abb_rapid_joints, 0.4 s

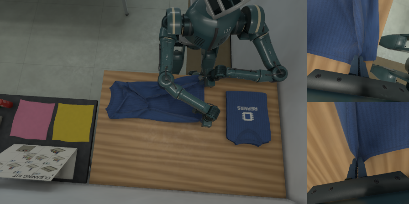R joints 83 10 -91 67 -99 84 -22, 551 -24 854, 8 -1 -100, -98 17 -8, 4. L joints 78 26 -94 125 75 -73 8, 296 -9 851, -2 -27 -96, -100 3 2, 3. Torso joints 346. Base. Camera 679 -329 2018, -22 0 -98, 3 100 -1
T_ROB_R: MoveAbsJ [83.4,9.9,-90.7,67.0,-99.4,84.0,-22.3], vmax, fine, tool0;
T_ROB_R: g_MoveTo 4.2;
T_ROB_L: MoveAbsJ [78.5,25.8,-93.7,124.9,75.2,-73.1,8.3], vmax, fine, tool0;
T_ROB_L: g_MoveTo 2.7;
Set_torso [345.8];
Set_base [0.0,0.0,0.0];

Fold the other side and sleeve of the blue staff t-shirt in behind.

T_ROB_R: MoveAbsJ [83.1,13.7,-93.7,82.3,-106.6,81.3,-10.8], vmax, fine, tool0;
T_ROB_R: g_MoveTo 0.6;
T_ROB_L: g_MoveTo 5.0;
Set_base [0.1,0.0,0.0];
